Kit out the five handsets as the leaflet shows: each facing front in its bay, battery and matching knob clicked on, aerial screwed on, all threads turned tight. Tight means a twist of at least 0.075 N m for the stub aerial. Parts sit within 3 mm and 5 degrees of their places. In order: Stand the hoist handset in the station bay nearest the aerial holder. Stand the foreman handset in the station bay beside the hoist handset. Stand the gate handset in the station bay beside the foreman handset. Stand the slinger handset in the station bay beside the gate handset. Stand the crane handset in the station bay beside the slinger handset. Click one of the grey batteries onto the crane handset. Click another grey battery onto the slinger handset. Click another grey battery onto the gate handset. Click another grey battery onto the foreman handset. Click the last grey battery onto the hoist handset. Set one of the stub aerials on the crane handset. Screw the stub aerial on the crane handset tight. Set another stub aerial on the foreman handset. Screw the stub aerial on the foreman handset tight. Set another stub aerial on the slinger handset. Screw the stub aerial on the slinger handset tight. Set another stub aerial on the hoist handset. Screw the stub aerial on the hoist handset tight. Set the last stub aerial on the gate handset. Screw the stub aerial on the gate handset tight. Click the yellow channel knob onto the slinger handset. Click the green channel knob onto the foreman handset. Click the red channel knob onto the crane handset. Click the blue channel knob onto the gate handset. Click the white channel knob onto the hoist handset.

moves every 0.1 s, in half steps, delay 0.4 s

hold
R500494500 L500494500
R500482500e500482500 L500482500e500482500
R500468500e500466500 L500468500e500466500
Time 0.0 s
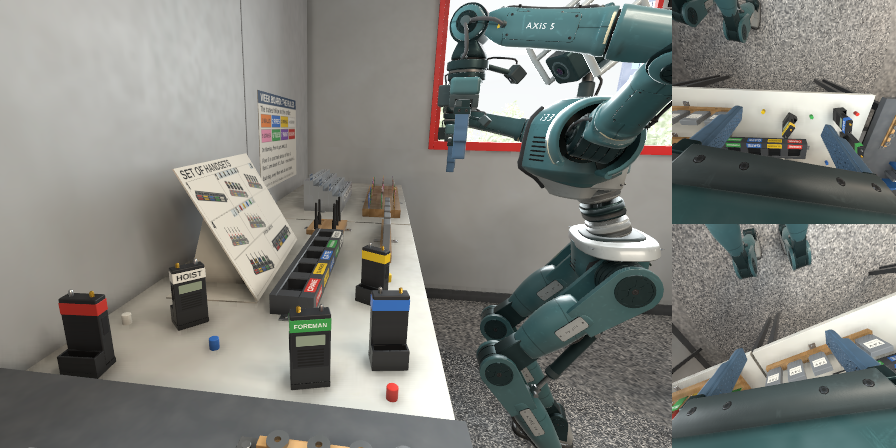C515 R589532525500600499468499405110e613492596 L559515419500600500468500405110e623474384

R500466500e500464500 L500466500e499464498
R500478500e500476500 L500478500e499476498
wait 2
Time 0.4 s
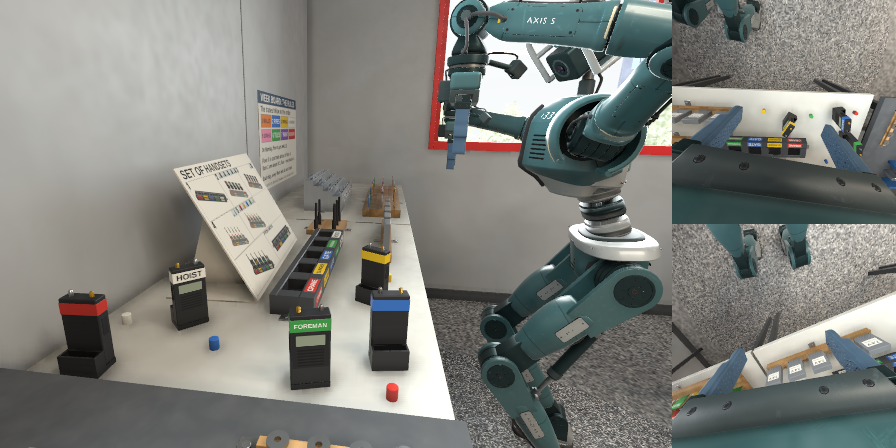C515 R589529525500600499468499405110e613490596 L559511419500600500468500405110e623472384

hold
hold
hold
hold
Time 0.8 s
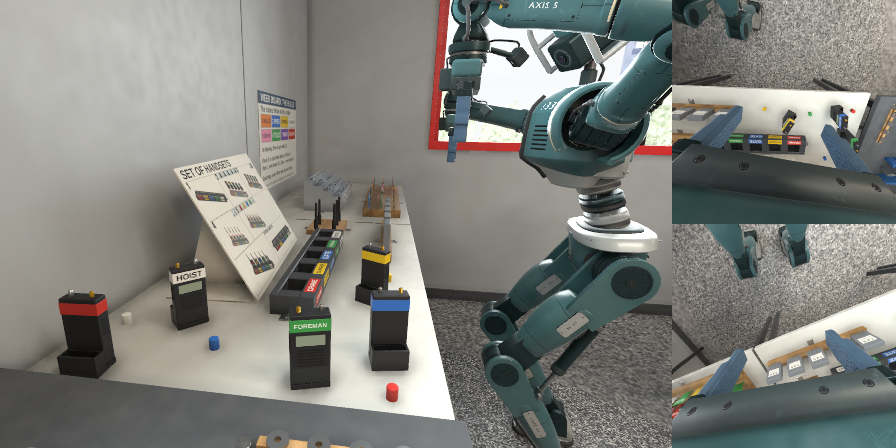C515 R589526525500600499468499405110e613485596 L559508419500600500468500405110e623467384

L499502498
L500504496502498499500
L500508491504496500500
L499512489507494501500
L499518487509494500500
L498522486510494498500
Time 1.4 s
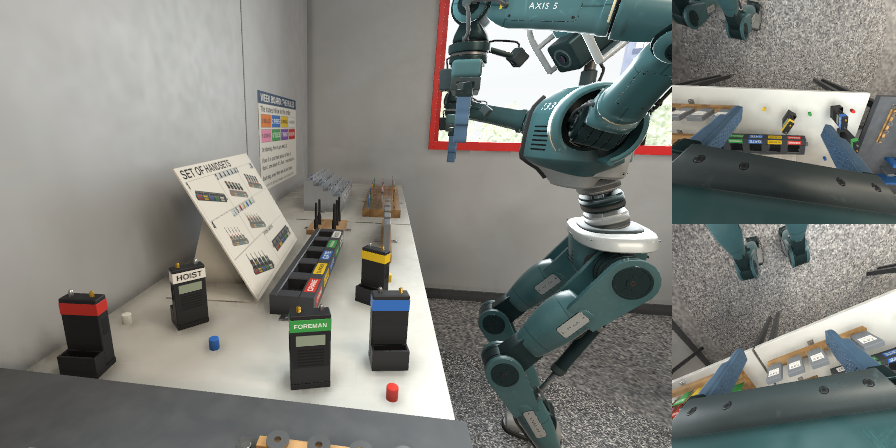C515 R589526525500600499468499405110e613485596 L559508419500600500468500405110e623467384

L496526486512494497500
L496532491514494498500e500542487
L494536496514494498500e498552486
L492540502514496498500e490552489
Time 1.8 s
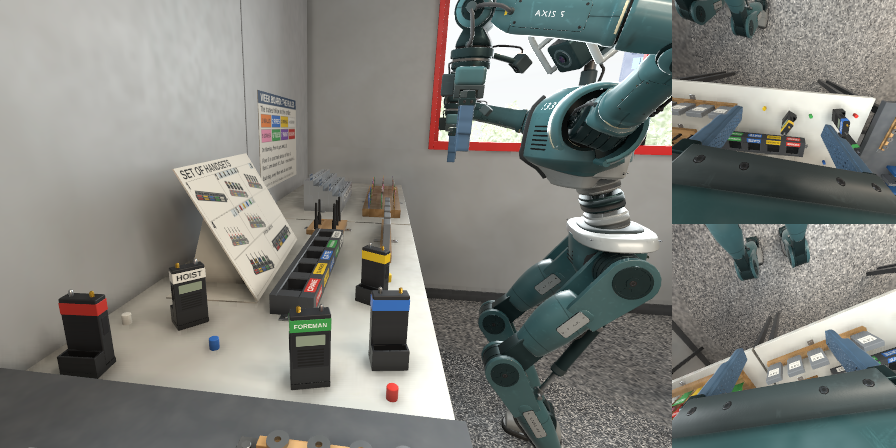C515 R589526525500600499468499405110e613485596 L559511417500600506472506404110e624471382

L489544510515498495500e485554492
L484544518515500495500e479552497
L482544528514502496500e471554500
L480542538512506497500e462552504
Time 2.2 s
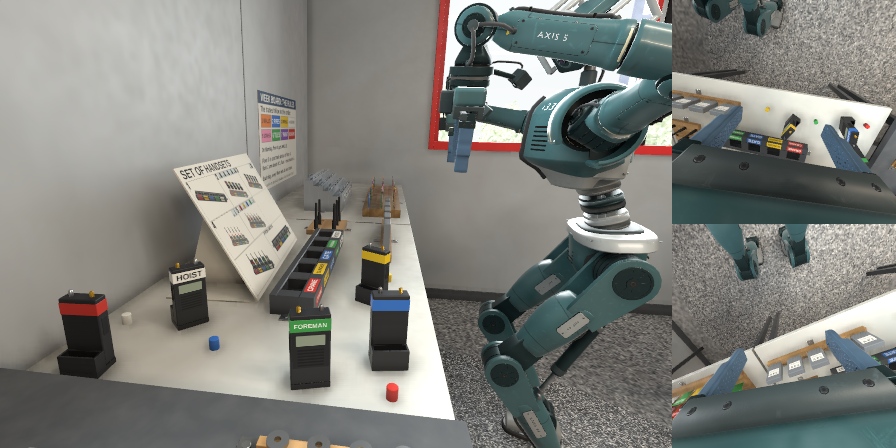C515 R589526525500600499468499405110e613485596 L557519415502598517476517404110e624481379

L475536547509508496500
L474532554509510496500
Re502500499 L474528558505512497500e450528521
L474520563502514499500e447518525
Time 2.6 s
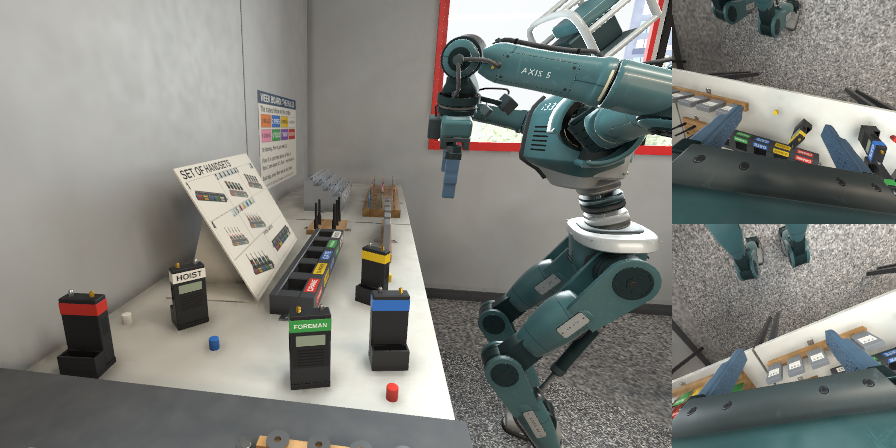C515 R589525525500600499468499405110e613485596 L554528420505596528476529407110e620492378

L470512569498516501500e440510532
L471508566495516503500e441500534
L475502560493516503500e447490533
Re500504500 L477494555489516505500e453482535
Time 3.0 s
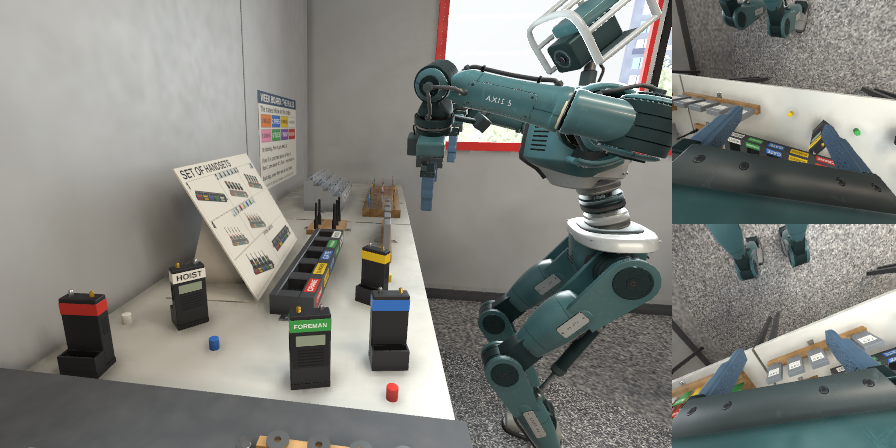C515 R589526525500600499468499405110e613485596 L548535431510594533470534411110e610501381

Re500504500 L478488548488514508500e457474536
Re501502502 L477484541486512509500e462470533
L479484536486510509500e467468533
L483482530486510509500e472466531
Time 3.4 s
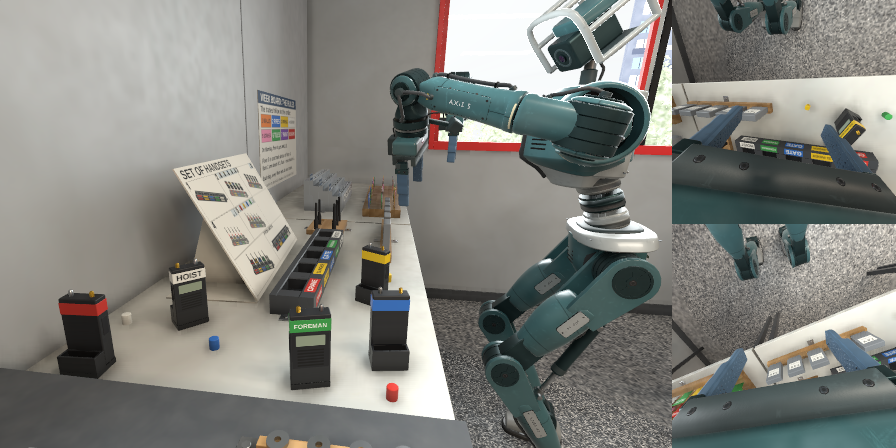C515 R589526525500600499468499405110e613484596 L542536446513596526458529414110e597502389

L483480521485508509500e478464528
L483480517485506509500e481466526
L486482513488504508500e488470521
L489484510490504507500e491474518
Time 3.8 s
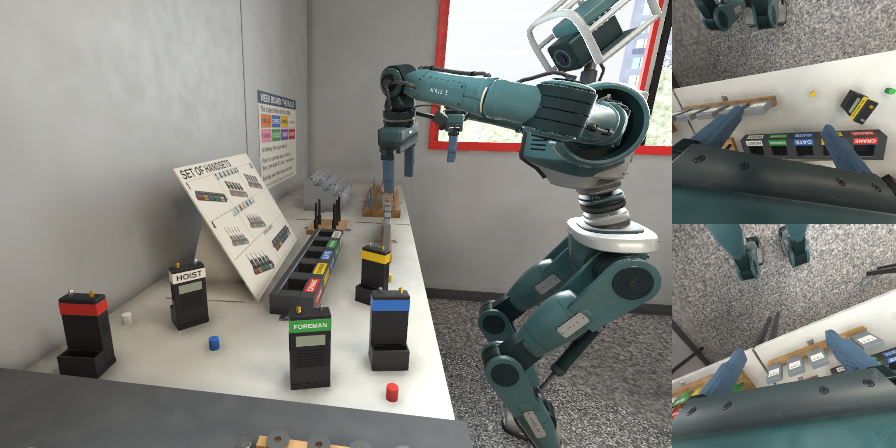C515 R589525525500600499468499405110e613485596 L538533455509598515449517416110e588495397

L492486506492502506500e493478514
L493490503494500505500e497484508
L496494502e498490505
hold
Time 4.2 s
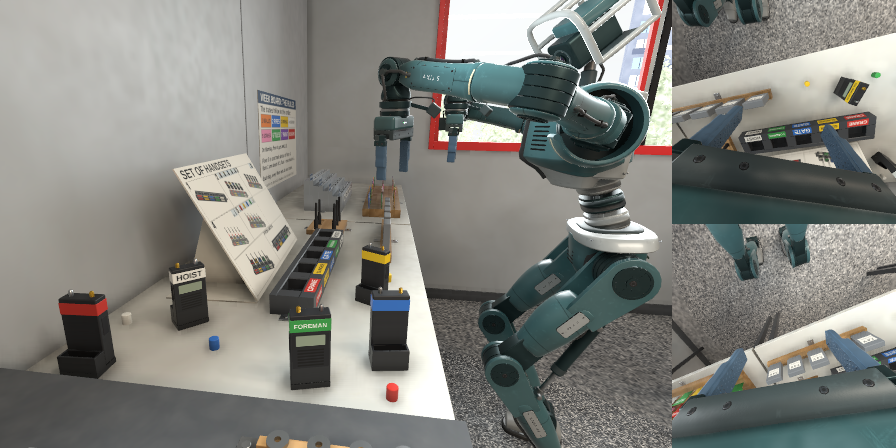C515 R589526525500600499468499405110e613485596 L534529458503600504445505417110e584488402

hold
hold
B501501500
B503503502
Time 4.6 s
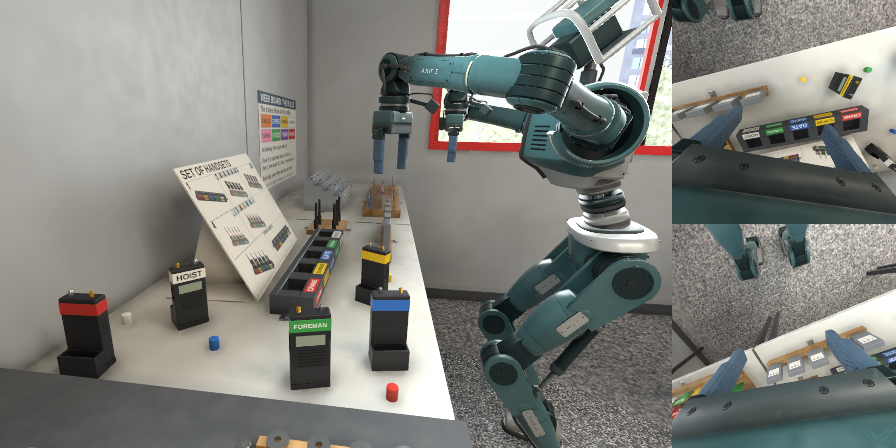C515 R589526525500600499468499405110e613485596 L533527459500600500444500417110e583484405

B508508504
B513513506
L496502497 B517518507
B520522509
B524526511
B527529513
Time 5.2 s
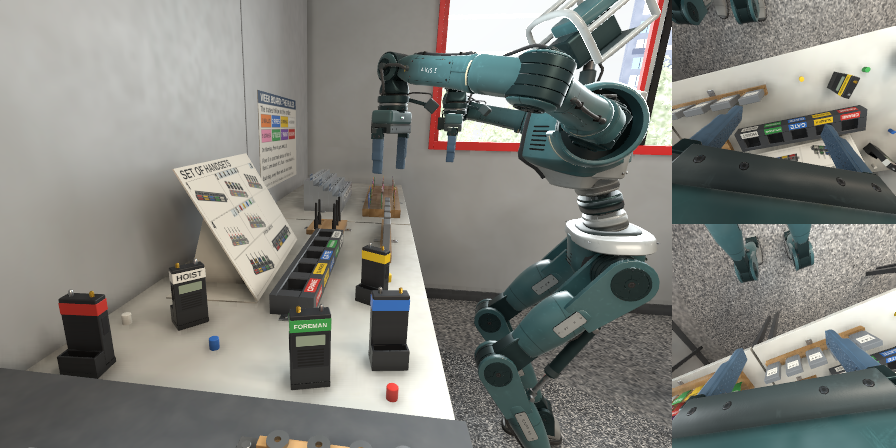C515 R587525524500600499468499405110e610485594 L532526457500600500445500417110e582484403

B530531514
B532534515
B534536515
B535537516
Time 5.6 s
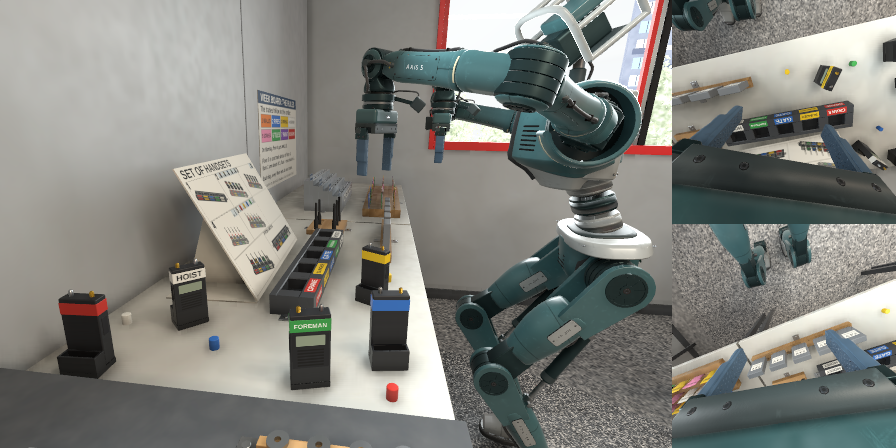C515 R575525515500600499471499404110e596485587 L521526447500600500447500415110e573484394

B535537516
B534536516
B533535515
B532534515
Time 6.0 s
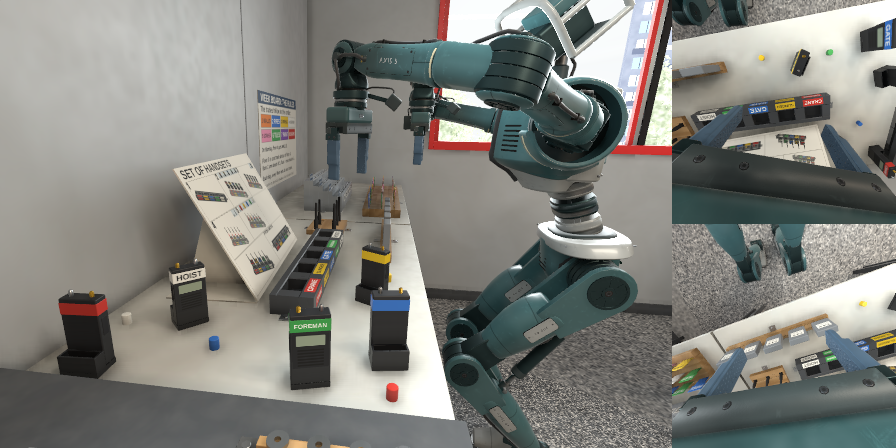C515 R557525501500600499475499403110e575485573 L506527430500600500451500413110e560484380

B531533514
B528530513
B525526511
B521522510
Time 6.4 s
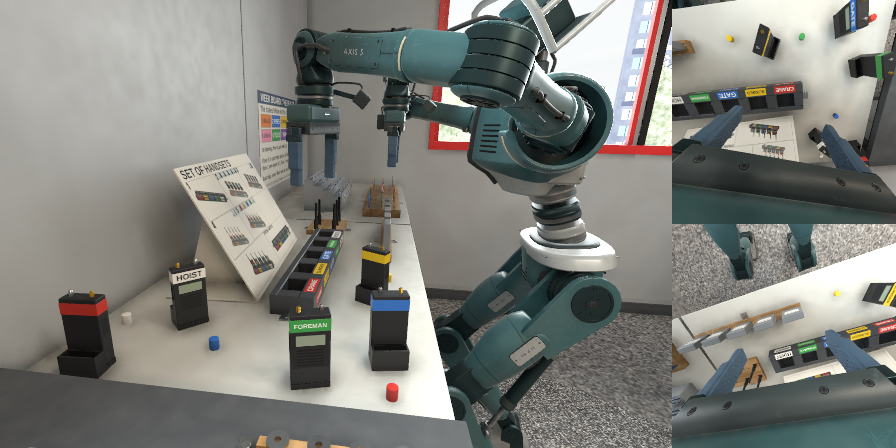C515 R537526485500600499480499402110e552485558 L490527411500600500455500411110e547484364

B517518508
B513514506
B509510504
B505505502
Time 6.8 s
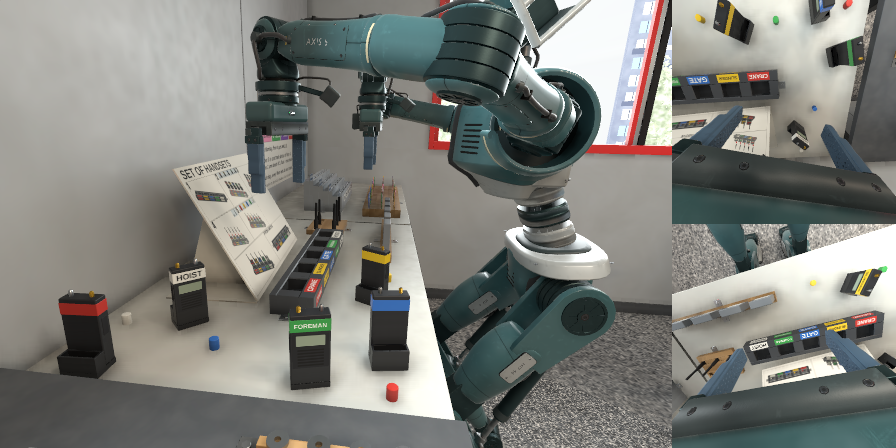C515 R522526470500600499484499401110e533485544 L477527395500600501459501409110e536484350

hold
hold
hold
hold
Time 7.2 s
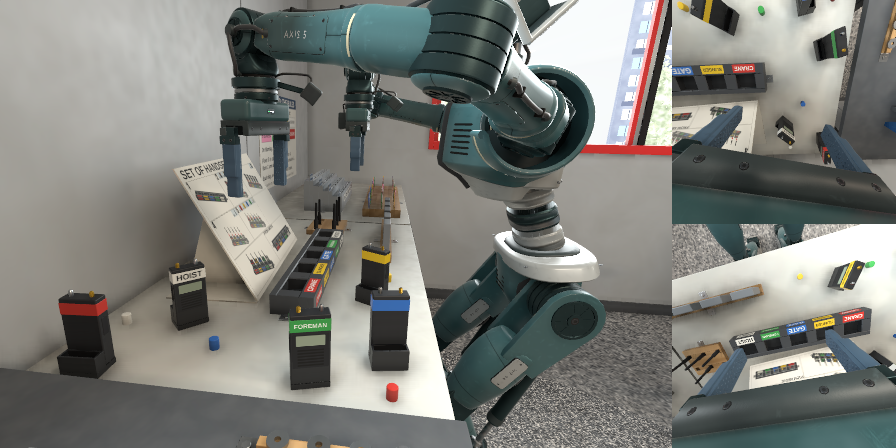C515 R514526463500600499486499401110e525485537 L472527387500600501461501408110e531484343

R500500504500504500500 L496502500
R505496524500520500500 L484510503500508500500
R509494549500542500500 L466522507500516500461
R513496576500564500500 L445540510500524500500
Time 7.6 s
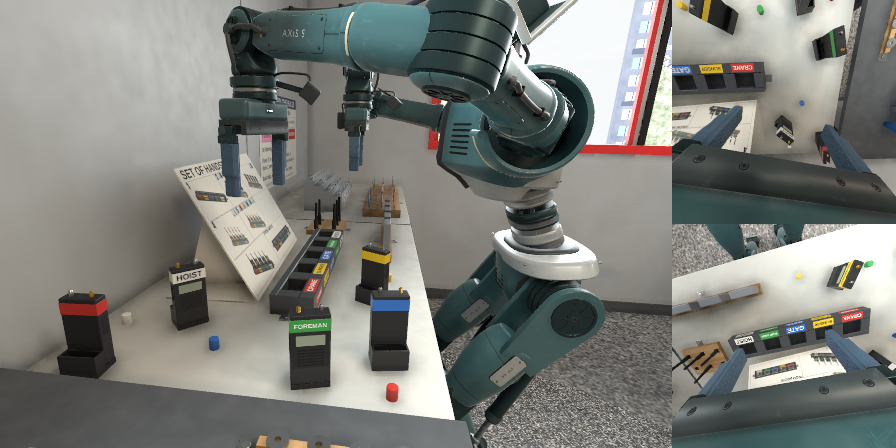C515 R514525463500600499486499401110e524485537 L471527387500600500461500408110e531484343

R517498594499580498500 L429558513500530500500
R521500601499590498500 L421570515500534500500
R522500604502592499500 L421574515500536500500
R520500605502592499500e575496589 L424572513499534503500
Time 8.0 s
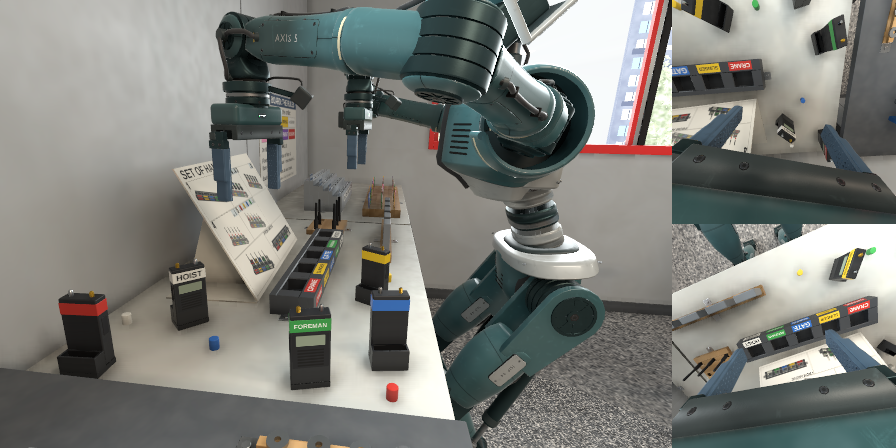C515 R515525468500600499470499405110e526484542 L467529387500600500455500411107e528485345

R520500605502592499500e584496585 L430568511499530503500
R520502605499592498500 L449556508500522500500
R520502605499592498500 L468540506501514502500
R520502605502592499500 L484520503499508503500
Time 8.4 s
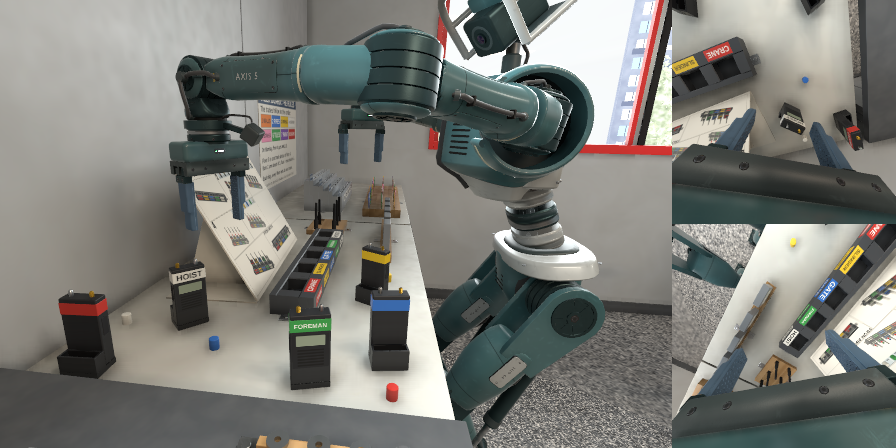C515 R519525490500600499418499443110e538485562 L451543390501600500435501424071e517490357

R520502605502592499500 L494506501
R520504605502592499500
R520504605502590499500
R520504605501590497500
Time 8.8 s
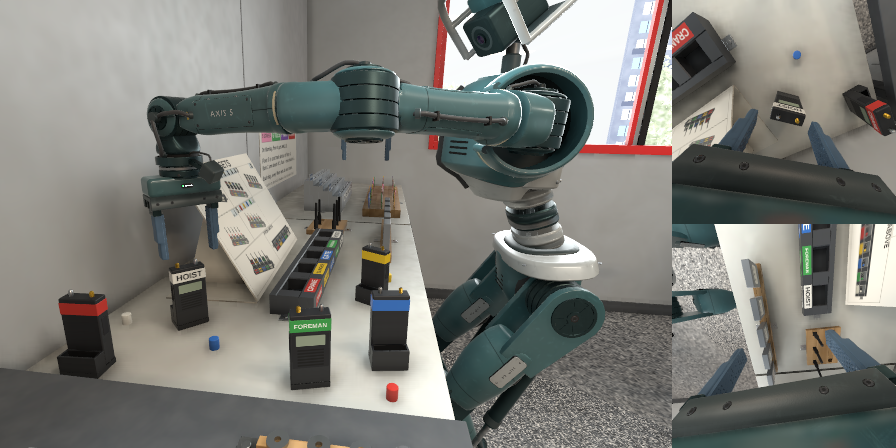C515 R524525514500600498401500510110e558486580 L439555392501600500422501437071e510497369

R520506605501592497500
R519508602502588499500
R517508594502582499500
R515508575502566499500
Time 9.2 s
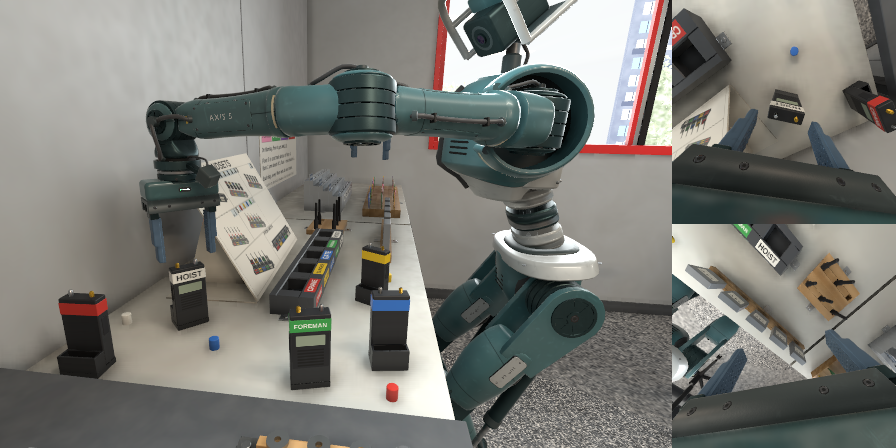C515 R528526537500600499431500572110e579491589 L439556392500600500422500438071e510497370

R511508552502546499500
R506504526502522499500
R502502508502506499500
hold
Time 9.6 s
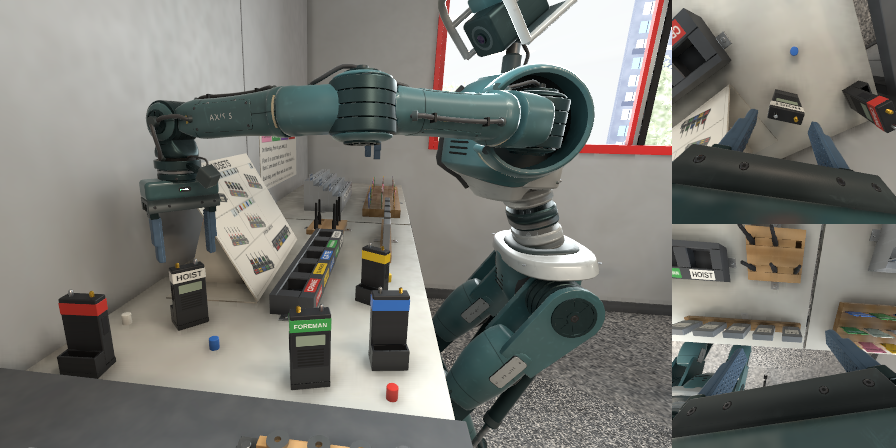C515 R532527559500600499492501600110e596496592 L439556392500600500422500438071e510497370

hold
L499530498
L498558496e497522504
L498564496e498520505
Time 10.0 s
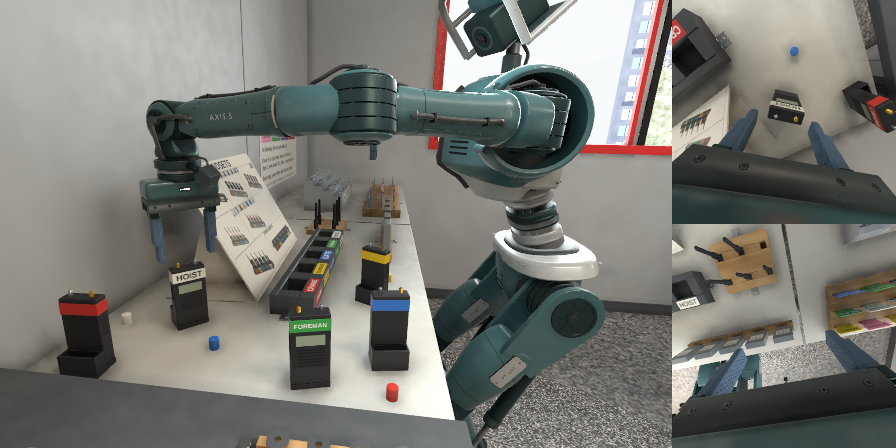C515 R534528566500600499514501599110e601497591 L439556392500600500422500438071e510497370

L498550501e501520506
L500530500
hold
hold
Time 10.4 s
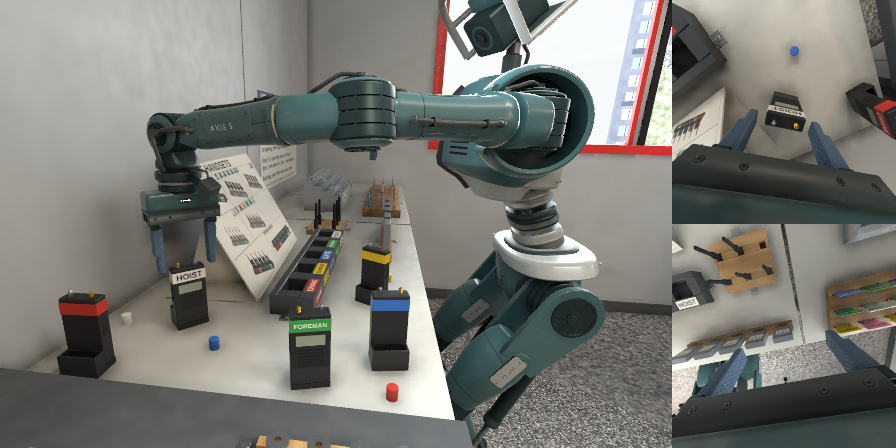C515 R534528566500600500514500599110e601497591 L438562392500600499422500438071e509500370

L500498500500500500460
L500498500500500500460
L500500500500500500460
L500500500500500500460
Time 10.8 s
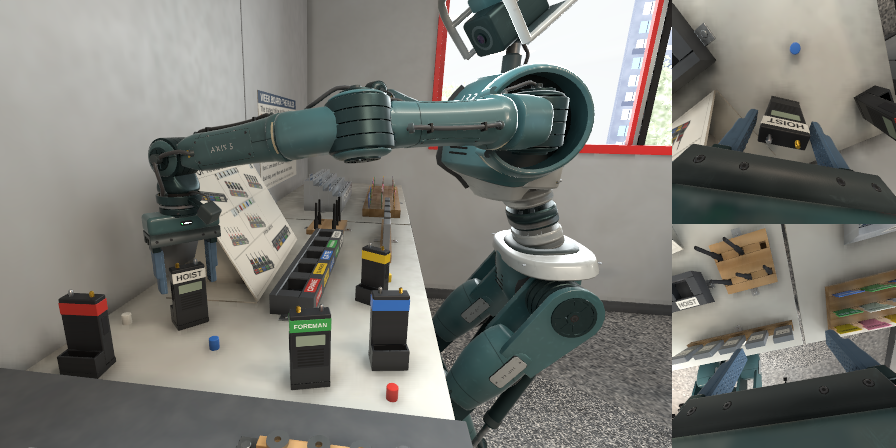C515 R534528566500600500514500599110e601497591 L438569391500600499422500438071e509503371

L500500500500500500490
L500500500500500500490
L500500500500500500490
hold
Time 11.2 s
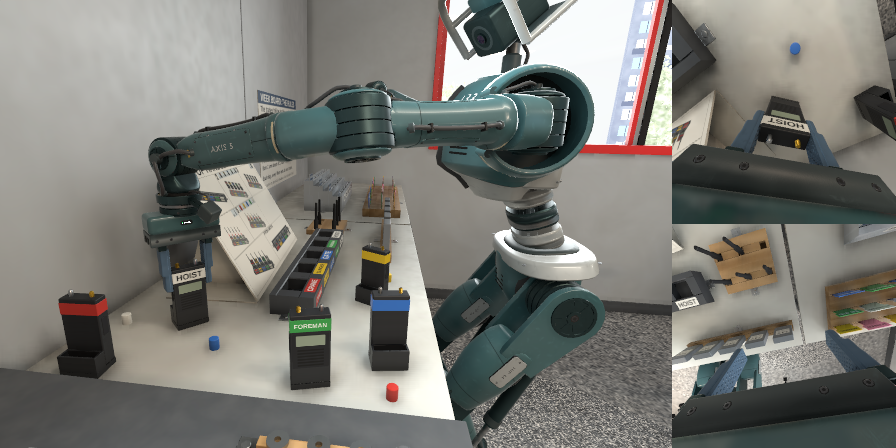C515 R534528566500600500514500599110e601497591 L438569391500600499422500438054e509502371

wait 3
L509474500
L522444499
L538414500
L554400508500498500500
L566404529500492500500e532446454
L575418551500486500500
L578444576499480498500
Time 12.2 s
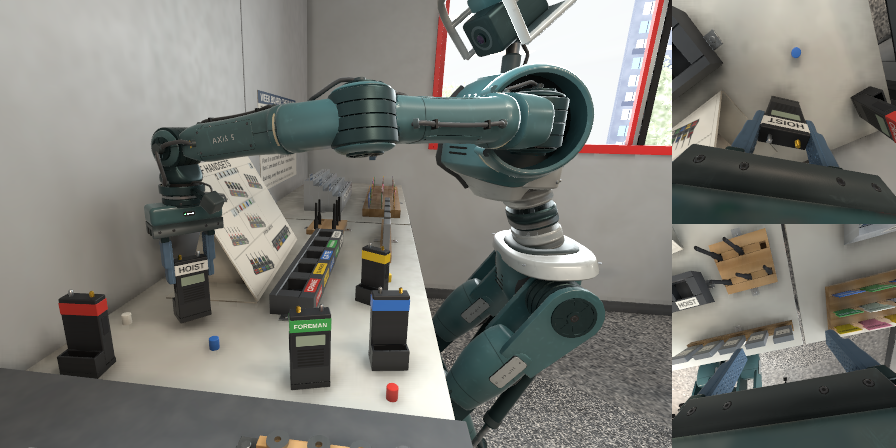C515 R534528566501600500514500599110e601497591 L440563391500600499422500438053e511499367

L575466595501476497500
L571484606501474497500
L569494611502474499500e481484535
L569502614502474499500e478482543
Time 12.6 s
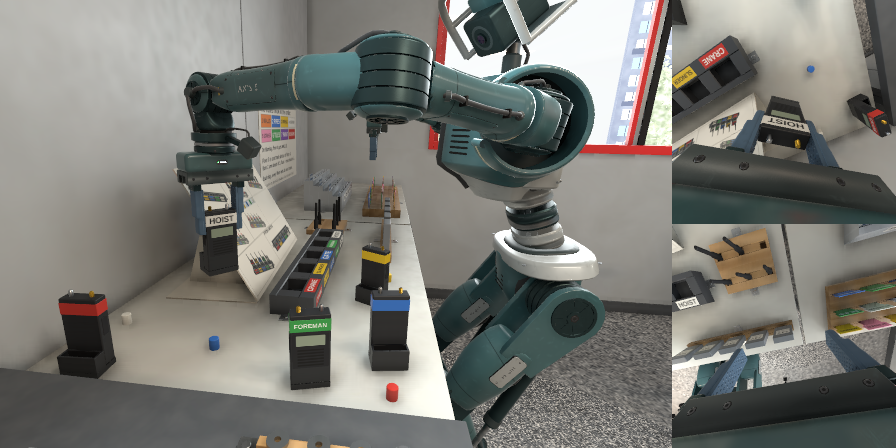C515 R534528566500600500514500599110e601497591 L454544397499600499425499433053e517489357

L566506613502472499500e473488555
L562510614501472497500e470492567
L560512615501474497500e470490578
L558514614502476499500
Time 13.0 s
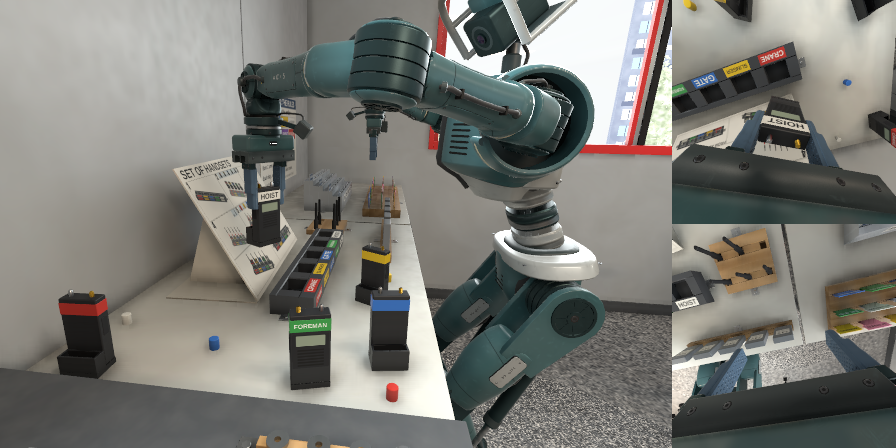C515 R534528566501600500514500599110e601498591 L470539420500600499439499420053e516485361

L556516615502476499500
L553520614502474499500
L548520617500476500500
R500500500 L540524618500478500500e495506613
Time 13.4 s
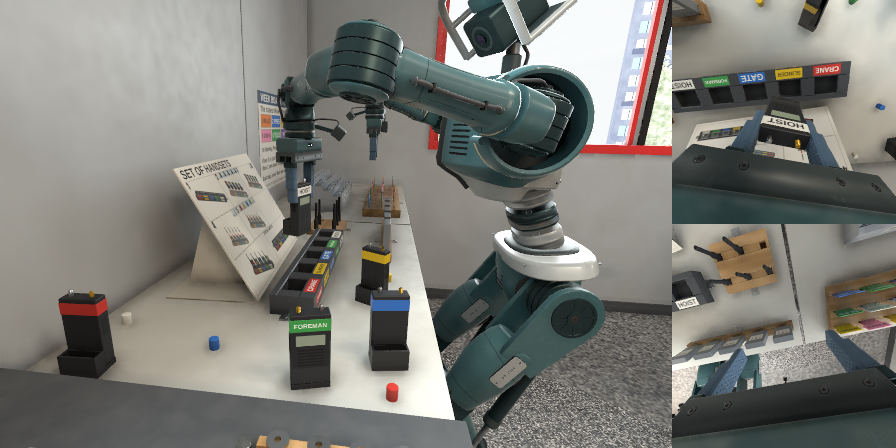C515 R534529566501600500514500599110e601498591 L483541445500600499457499410053e509483375

L532530620502480499500e503514616
L516536614502486499500e511522614
L501538606500492500500
L491534584
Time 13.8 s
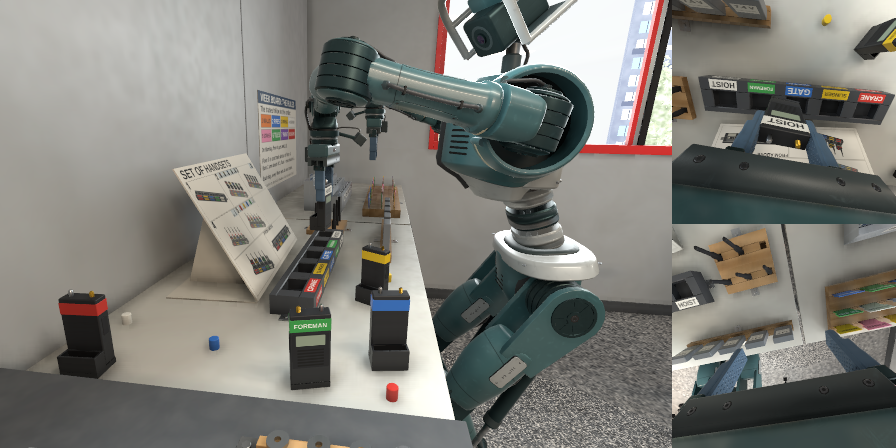C515 R534528566500600500514500599110e601497591 L495546471500600499475499403053e505484397

L487526557503498501500
L489512527
L493504508
hold
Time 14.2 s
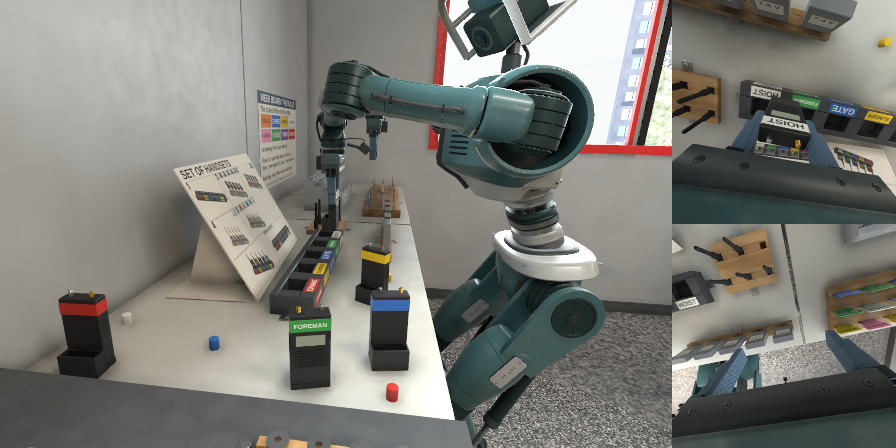C515 R534528566500600500514500599110e600497591 L499553496501600499486499401053e507488423

hold
L490498498498500501500
L482500500497500504500
L487506501
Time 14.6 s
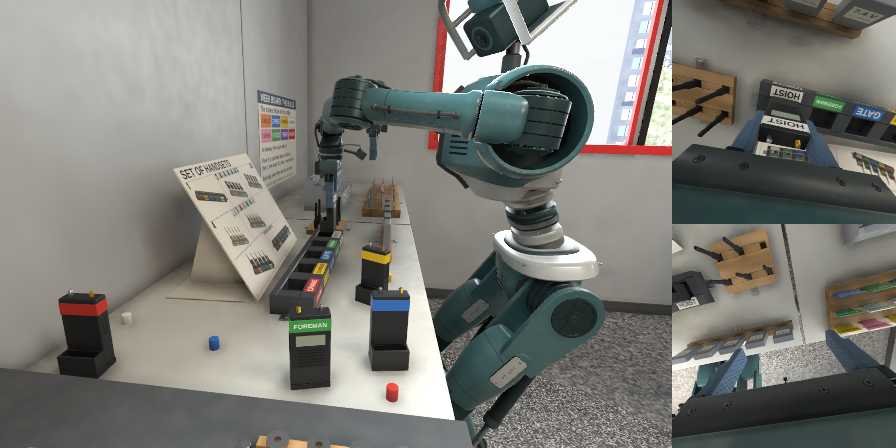C515 R534528566500600500514500599110e600497591 L497557504500600500487500401053e510492431

L496510500
L500516500
L500524500
L503528501
